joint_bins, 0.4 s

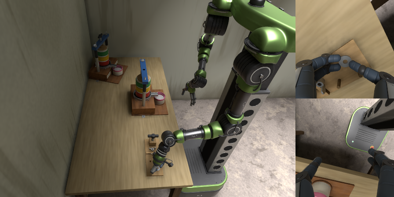R joints -71 -53 126 -26 -103 -40, 120 -250 74, 0 0 -100, -38 93 0, 115, tips 0 -67 145, 12 65 147, -12 65 147. L joints 3 -11 93 -33 -57 -124, 430 290 12, 0 0 -100, 68 74 0, 17, tips 0 17 129, 12 -17 131, -12 -16 131. Torso joints 649. Base. Camera 612 874 1135, -11 -73 -68, -99 10 6

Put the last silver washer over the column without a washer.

128 128 128 128 128 128 233 128 128 128 128 128 128 128 128 128 104 124 165 131 95 122 4 128 128 128 128 128 128 128 128 128 128 128 128 128
